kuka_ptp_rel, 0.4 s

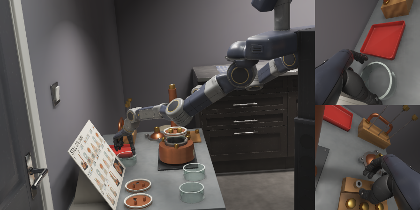R joints 6 64 -72 32 62 -37 -2, 712 -54 83, 4 2 -100, 90 43 4, 32, tips 14 24 124, 24 70 126, 7 70 125, -10 40 66, -22 39 59. L joints 27 60 -60 29 48 -40 5, 714 334 63, 0 0 -100, -100 -9 0, 96, tips 15 12 123, 24 -105 125, 6 -106 126, -10 -40 66, -21 -39 59. Torso joints 613. Base. Camera -786 1442 753, 72 -65 -24, -68 -73 -8

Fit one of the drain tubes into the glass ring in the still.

R: PTP_REL {A1 -2.02, A2 -0.51, A3 1.18, A4 -3.89, A5 1.50, A6 1.75, A7 -2.73}
R: GRIP(31.4)
L: PTP_REL {A1 -0.07, A2 0.04, A3 0.04, A4 -0.15, A5 0.08, A6 0.04, A7 -0.09}
L: GRIP(95.6)
